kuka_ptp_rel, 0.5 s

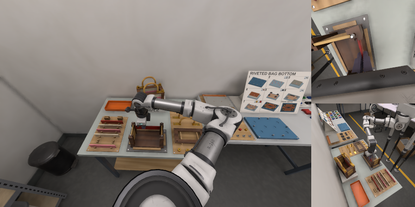R joints 48 88 -96 122 -94 86 -16, 636 93 88, 0 0 -100, 100 1 0, 4. Torso joints 680. Base. Camera 252 3 669, 72 3 -70, 4 -100 0

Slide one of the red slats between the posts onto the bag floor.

PTP_REL {A1 -0.16, A2 -2.54, A3 -4.54, A4 -1.15, A5 -4.49, A6 -2.64, A7 -0.25}
GRIP(0.0)
